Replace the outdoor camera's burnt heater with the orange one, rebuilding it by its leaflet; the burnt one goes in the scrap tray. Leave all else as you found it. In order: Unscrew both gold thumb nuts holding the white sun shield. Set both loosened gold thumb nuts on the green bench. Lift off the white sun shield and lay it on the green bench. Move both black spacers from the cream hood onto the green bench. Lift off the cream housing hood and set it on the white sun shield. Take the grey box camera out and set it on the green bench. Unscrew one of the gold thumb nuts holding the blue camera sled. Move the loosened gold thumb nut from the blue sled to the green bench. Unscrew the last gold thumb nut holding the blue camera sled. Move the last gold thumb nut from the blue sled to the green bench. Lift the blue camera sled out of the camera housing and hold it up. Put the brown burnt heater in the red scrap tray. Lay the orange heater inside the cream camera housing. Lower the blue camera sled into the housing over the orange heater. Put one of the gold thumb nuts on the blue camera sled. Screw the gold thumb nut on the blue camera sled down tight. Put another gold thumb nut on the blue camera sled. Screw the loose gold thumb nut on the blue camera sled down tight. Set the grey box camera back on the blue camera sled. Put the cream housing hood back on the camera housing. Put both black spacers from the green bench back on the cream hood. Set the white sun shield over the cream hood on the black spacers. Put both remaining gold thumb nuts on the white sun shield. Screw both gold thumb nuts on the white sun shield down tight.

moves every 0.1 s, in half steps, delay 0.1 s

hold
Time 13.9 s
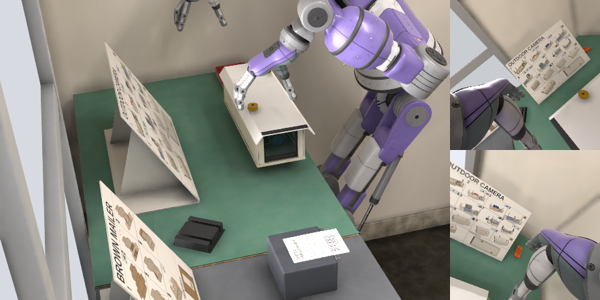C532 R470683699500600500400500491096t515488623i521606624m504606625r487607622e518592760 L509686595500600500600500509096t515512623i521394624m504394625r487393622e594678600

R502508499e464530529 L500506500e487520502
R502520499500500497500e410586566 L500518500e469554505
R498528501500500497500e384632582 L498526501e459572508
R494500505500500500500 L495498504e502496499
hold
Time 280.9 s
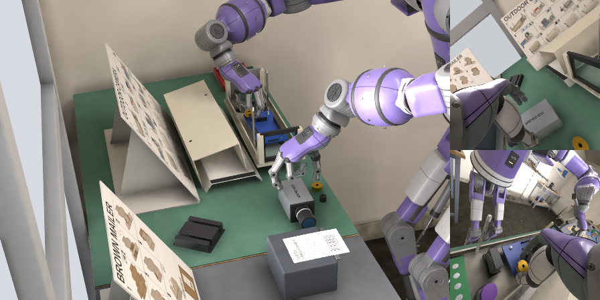C532 R499730662500600499579499438024t515526625i524566626m506565626r490540566e533673719 L524730578500600500597500522070t515496625i524411626m507410625r490459566e596653533

R500500502502494500500t500501500i500494500m500494500
R500500500500496500500i500494500m500499500
R500502500500502500500t500507498i499498499m500497498
R500502502502538500500t501513496i499496498m500495497r500500498e512496538
R498502501502584500500t501516496i499496498m500494497r500500497
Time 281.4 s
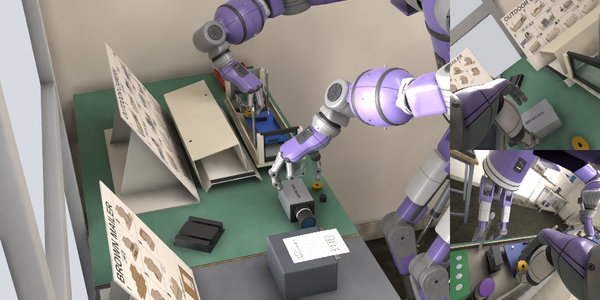C532 R499731662500600500579500439019t515528625i524561626m506562626r490540566e534673721 L524730578500600500597500522070t515496625i524411626m507410625r490459566e596653533

R500500502500612500500t501512497
R500500502500616502500t501512497i499494498m500493497r500500497e550490602
R500500500500606502500t502513496i498493498m500492497r500500497
R500500502498598501500t502514496
R500500502498592500500r500500497
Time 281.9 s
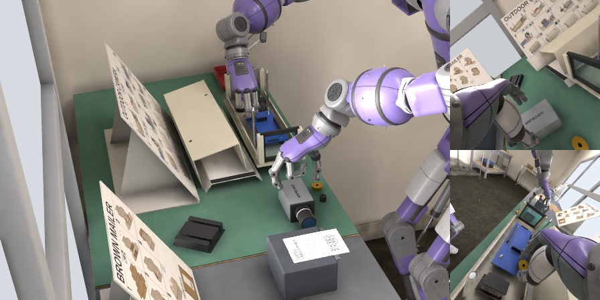C532 R499731662500600502498502400018t515529624i524561625m506563625r490541561e544670743 L524730578500600500597500522070t515496625i524411626m507410625r490459566e596653533

R502500500500586500500
R502500500500584500500r500501497
R502502500500584502500
R500502500500590502500
R500500500500596502500t503513496m500491496r500501499
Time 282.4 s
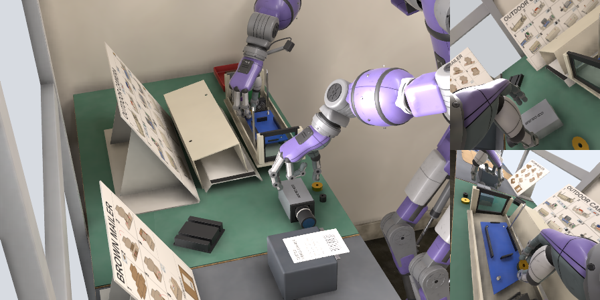C532 R499731662501600501430501429018t514530624i524562626m506563626r490541557e547670746 L524730578500600500597500522070t515496625i524411626m507410625r490459566e596653533

R500500500500604500500
R500500500502614500500e464532436
R500500500502618500500
R500500500501612502500
R502500500501572502500e474520436
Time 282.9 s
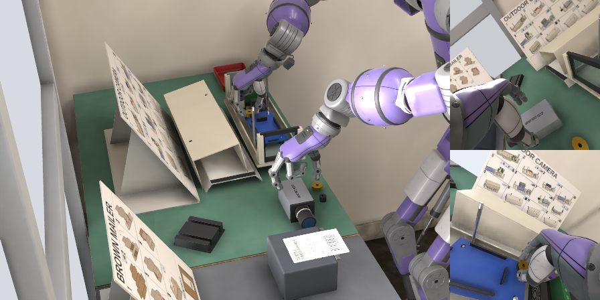C532 R499731663501600499401501516018t515529624i524562626m507562625r490542556e540679731 L524730578500600500597500522070t515496625i524411626m507410625r490459566e596653533

R502498500502530500500
hold
hold
Rt501511497i499494498m499494498r500501500
R500498498502496500500t500504499i500498499m500498499r500501500
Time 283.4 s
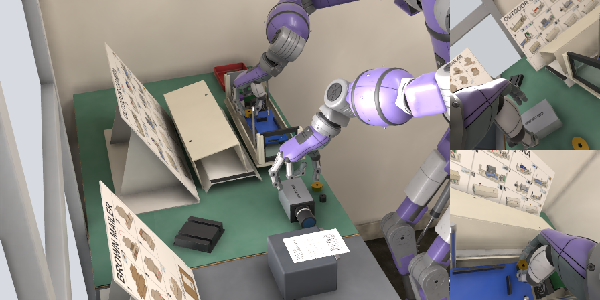C532 R499731663500600500407500537018t515529624i524562626m506563625r490543556e538679728 L524730578500600500597500522070t515496625i524411626m507410625r490459566e596653533

Rt500499500i500501500m500501500r500499500
R500498500500488500500t500499500i500501500r500499500 L500500500
R500500500500452498500t500498500i500502500m500502500
R500500500500412498500t500498500i500502500m500502500
R501500502500392500500t500495500i500506500m500505500r500500502e538466583
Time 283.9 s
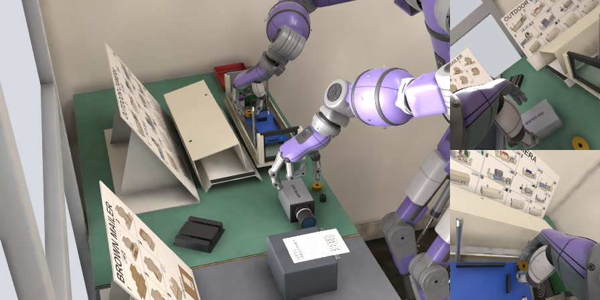C532 R499731662501600501401500515022t515527624i524564626m506565626r490542556e541677735 L523730578500600500597500522070t515496625i524411626m507410625r490459566e596653533

R501500502498386500500t500496500r500499505
R500500500498394500500t500499500r500498506
R500498500498404500500r500499506e517462533
R500498502498410500500r500499505
R498498501498416500500
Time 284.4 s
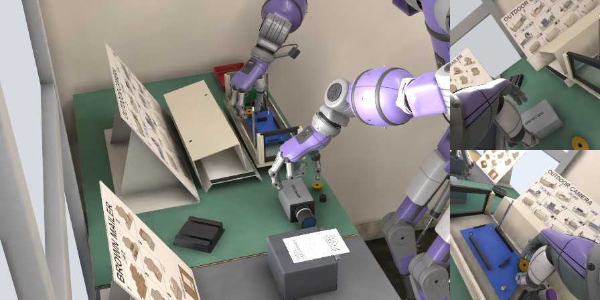C532 R500731662500600502429501430030t515524624i524569626m507569626r490540563e547668747 L524730578500600500597500522070t515496625i524411626m507410625r490459566e596653533

R498500501498418500500r500500502
R496498499498416500500
R498498500498414500500
R500500498500412500500
R500500498500400500500
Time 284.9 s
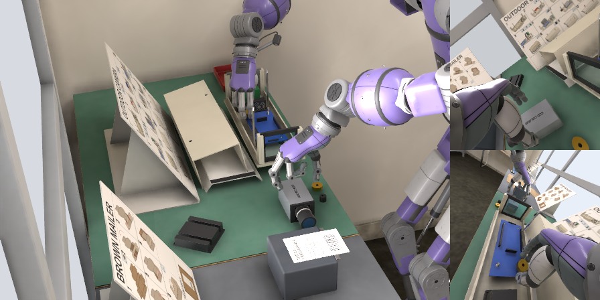C532 R499731663500600501504501400030t515524624i524569626m507569626r490540566e543670741 L524730578500600500597500522070t515496625i524411626m507410625r490459566e596653533

R500500498500392498500
R500500498500388498500
R500500498500396500500t500503500i500496500m500496500
R500500500500432500500t500505500i500494500m500494500e475492432
R500498500502472500500i500494500
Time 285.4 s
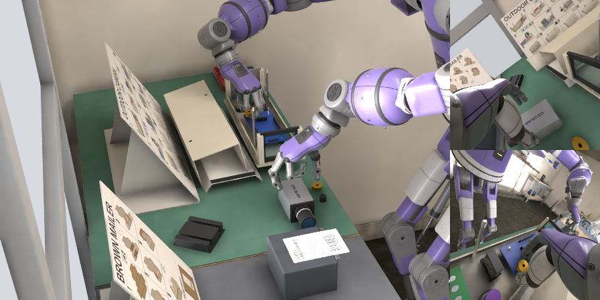C532 R499731662500600500578499437025t515527624i524566626m507566626r490540566e533672719 L523730578500600500597500522070t515496625i524411626m507410625r490459566e596653533

R501500502502492500500t500504500i500494500m500494500
R500502500502496500500t500499500i500493500m500494500
R500500502502496500500t500501500i500498500m500499500
R500500502500506500500t501507498i499497498m500498498r500500499
R498502501500548500500t501514496i498495497m499496497r500500497
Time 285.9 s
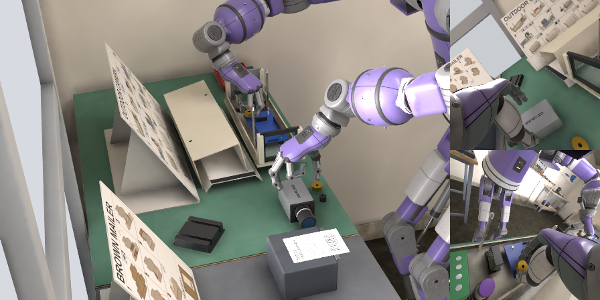C532 R499730662500600501580500440020t515528625i524562626m507562626r490540566e533671718 L524730578500600500597500522070t515496625i524411626m507410625r490459566e596653533

R498502501500590502500t501516496i498492497m499493497
R500500502500612502500r500500497e545496605
R500500502500616502500t502513497r500500497
R500500500500606500500i498490497
R500500500500598500500r500500497
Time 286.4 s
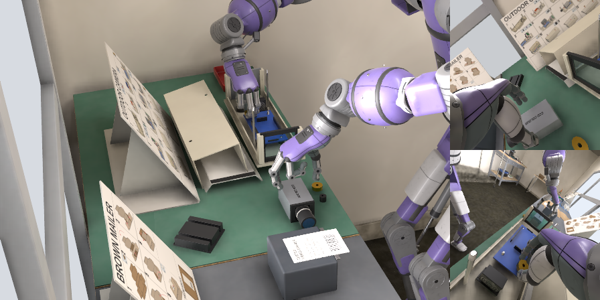C532 R499731663500600502512502401017t515530624i524563626m506562625r490540561e543670740 L524730578500600500597500522070t515496625i524411626m507410625r490459566e596653533

R500500502500588502500e525476543
R502500500498586501500t502513496i499491497r500501497
R502500500498582501500
R502502500500584500500
R500502500500588500500r500501498
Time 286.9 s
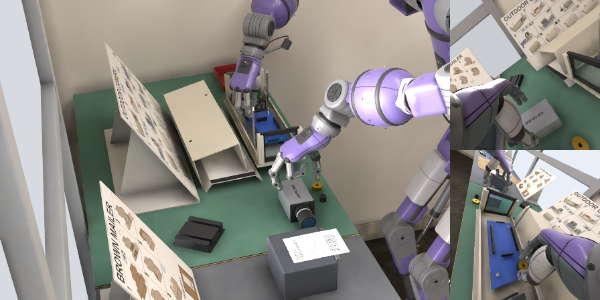C532 R499731663501600501433501425017t514530624i525562625m506562625r490541557e547668747 L523730578500600500597500522070t515496625i524411626m507410625r490459566e596653533

R500500500500594500500
R500500500501602502500
R500500500501614502500
R500500500501620502500
R500500500502608500500t502509497i498494498m500496498r500501500e461530411
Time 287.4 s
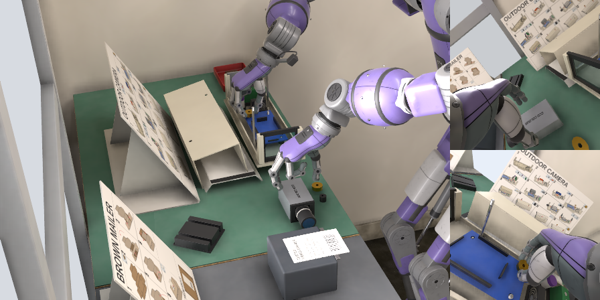C532 R499731663500600500400500498017t514530624i525562625m506562625r490542556e541676735 L524730578500600500597500522070t515496625i524411626m507410625r490459566e596653533

R500500500502566500500t501503500i500498500m500499500r500501500
Rt500499500i500501500m500501500r500499500
R500500500502500499500i500502500m500502500r500499500
R500500500502486499500t501499500i500502500m500502500
R500500500502448500500t500498500i500502500m500503500
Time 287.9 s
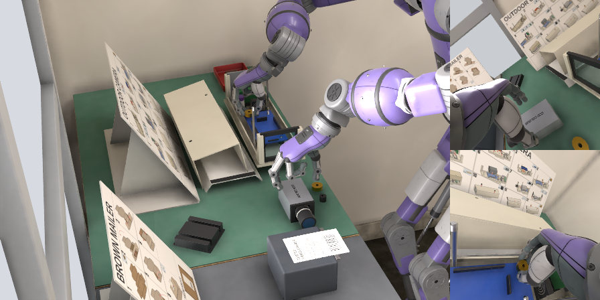C532 R499731662500600500406500535021t514528624i525564626m506563625r490542556e538678728 L524730578500600500597500522070t515496625i524411626m507410625r490459566e596653533

R500500500500410500500t501496500i500505500m500505500r500500502
R501500502500388498500t501496500m500505500r500499505e540464583
R501500502499390498500t501498500i499503500r500499505
R500500500498396500500m501501500r500499506
R500502500498404500500r500499505e515464532
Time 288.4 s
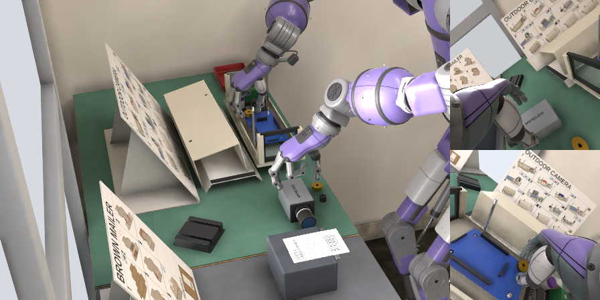C532 R499731663501600501410501456030t515524624i524569626m506569626r490541561e546671745 L524730578500600500597500522070t515496625i524411626m507410625r490459566e596653533

R500498500498410500500r500500504
R498496501498416500500
R498498501498422500500r500500501
R498500500498420500500
R498500500500416500500
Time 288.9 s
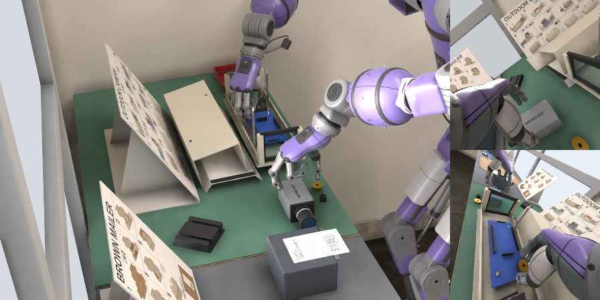C532 R499731663500600501472501404030t515524624i524569626m507569626r490540566e545667745 L524730578500600500597500522070t515496625i524411626m507410625r490459566e596653533

R500500498498410500500
R500500498499402498500
R500500498500392500500
R500500498500386500500
R500500498500394500500t500503500i500496500m500496500
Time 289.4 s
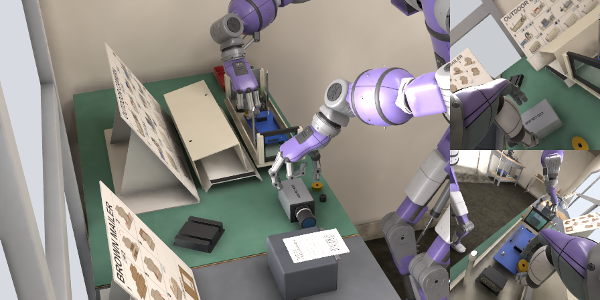C532 R499731663500600500549500413030t515524624i524569626m507569626r490540566e536672728 L523730578500600500597500522070t515496625i524411626m507410625r490459566e596653533

R500498498500432500500t500505500i500494500m500494500e473494430
R500500502502472500500i500494500
R499500504502492500500t500499500i500494500m500494500
R502502500502494500500i500494500m500494500
R500500500502494500500t501502499i500499499m500499499
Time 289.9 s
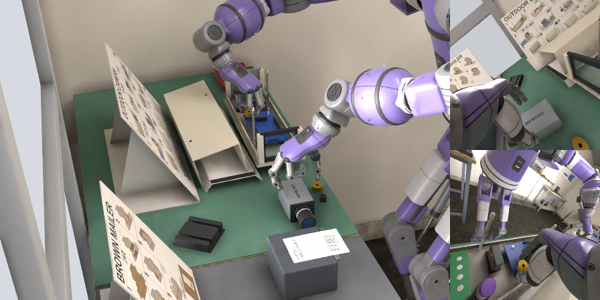C532 R499731662501600500581500441021t515526624i524562626m507562626r490540566e533671718 L524730578500600500597500522070t515496625i524411626m507410625r490459566e596653533

R498500501502506500500t501509498i499497498m499498498r500500499
R498502501502550500500t501514497i499495498m499496497r500500497
R500500502500592502500t501514497i499492498m499493497e534500592
R500500502500612502500r500500497
R500500502498616501500r500500497
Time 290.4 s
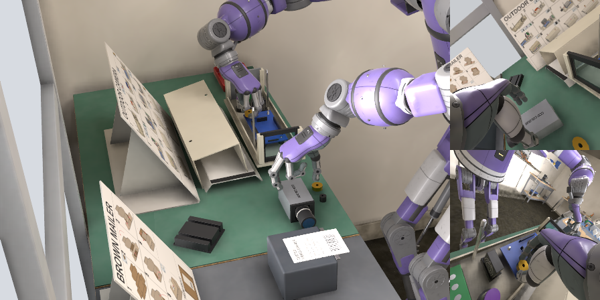C532 R499731663500600501551501414018t515529624i524562625m506563625r490540563e538671732 L523730578500600500597500522070t515496625i524411626m507410625r490459566e596653533

R500500500498608500500m500492497e543480580
R500500502500598500500r500500497
R500500502500588500500
R500500502500584502500r500501497
R502500500500582502500
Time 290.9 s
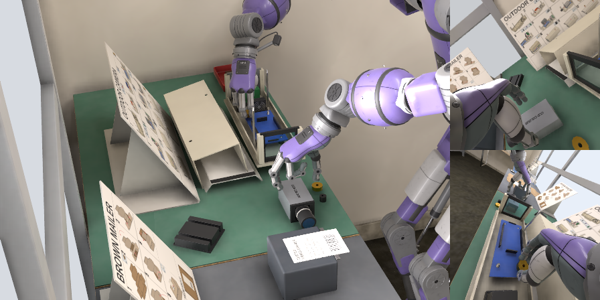C532 R499731662501600501458502409018t514529624i524561625m506563625r490541558e546666746 L524730578500600500597500522070t515496625i524411626m507410625r490459566e596653533

R502500500500582502500
R502502500500588502500r500501499
R500500500500590502500
R500500500500602500500
R500500500502610500500r500501499
